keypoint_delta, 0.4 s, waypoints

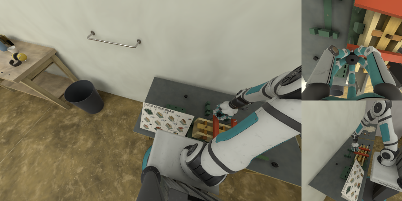R 521 723 299, -1 100 0, -86 -1 -50, 30, tips 0 -21 146, 22 -6 146, 14 19 146, -13 20 146, -20 -6 146. Base. Camera 950, 0 86 50, 100 0 0

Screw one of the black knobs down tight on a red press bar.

R500510501487501492512501507t501527482i461510468m473467466r527469469l536512472
